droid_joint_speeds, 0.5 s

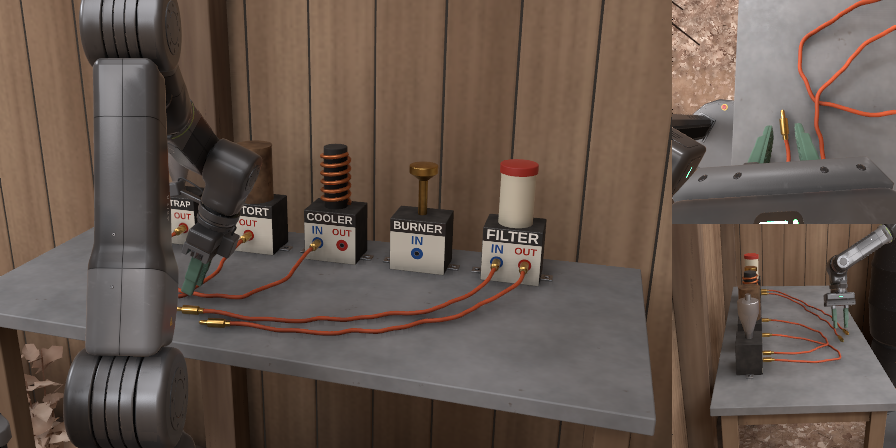R joints -43 26 93 26 59 -93, 364 315 61, -21 32 -92, 84 54 0, 30. Torso joints 345. Base. Camera -311 -729 589, 66 68 -33, 71 -70 -1

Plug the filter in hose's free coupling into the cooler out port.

[-0.01, 0.02, 0.01, 0.01, -0.03, -0.05, 0.72, 0.000, 0.000, 0.000, 0.000]
